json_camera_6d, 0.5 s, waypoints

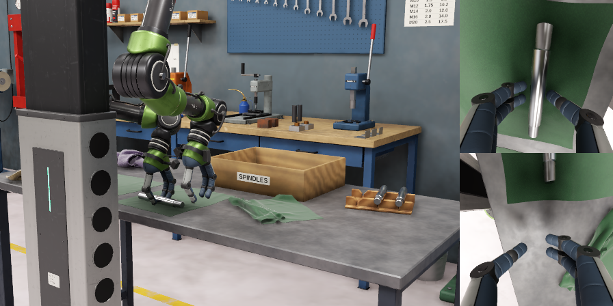R -85 116 1603, 6 97 25, 61 -23 76, 29, tips 0 -24 145, 12 23 147, -12 22 146. L -214 136 1761, 6 97 26, -61 24 -75, 31, tips 0 24 145, 12 -24 147, -12 -24 147. Base. Camera 458, 0 -99 -17
{"right": {"position": [-0.085, 0.116, 1.603], "rotation": [-0.790, -0.107, 0.604, 0.611, -0.235, 0.756], "gripper": 0.029, "thumb": [0.000, -0.024, 0.145], "index": [0.012, 0.023, 0.147], "middle": [-0.012, 0.022, 0.146]}, "left": {"position": [-0.214, 0.136, 1.761], "rotation": [0.787, 0.112, -0.607, -0.614, 0.237, -0.753], "gripper": 0.031, "thumb": [0.000, 0.024, 0.145], "index": [0.012, -0.024, 0.147], "middle": [-0.012, -0.024, 0.147]}, "base": [0.000, 0.000, 0.000]}

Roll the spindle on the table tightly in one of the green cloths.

{"right": {"position": [-0.114, 0.119, 1.621], "rotation": [-0.789, -0.109, 0.604, 0.612, -0.218, 0.760], "gripper": 0.029, "thumb": [0.000, -0.024, 0.145], "index": [0.012, 0.023, 0.146], "middle": [-0.012, 0.023, 0.146]}, "left": {"position": [-0.240, 0.106, 1.759], "rotation": [0.787, 0.113, -0.607, -0.615, 0.225, -0.755], "gripper": 0.030, "thumb": [0.000, 0.025, 0.145], "index": [0.012, -0.022, 0.147], "middle": [-0.012, -0.023, 0.147]}, "base": [0.000, 0.000, 0.000]}
